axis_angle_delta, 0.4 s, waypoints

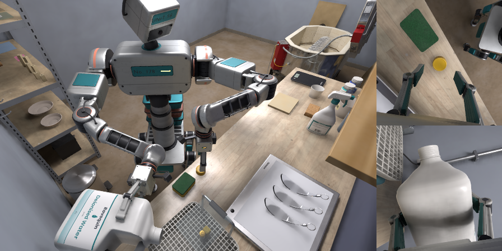R 835 -29 199, 97 -22 0, 0 -1 100, 117. L 539 226 94, 0 0 -100, -100 -1 0, 77. Camera 1057 151 824, -71 2 -70, 4 100 -1

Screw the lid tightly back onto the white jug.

right position: 0.3 0.1 0.9; rotation: -0.98 0.13 0.12 9.0; gripper: 10.8
left position: -0.2 -0.2 -4.2; rotation: -0.70 0.06 -0.71 0.1
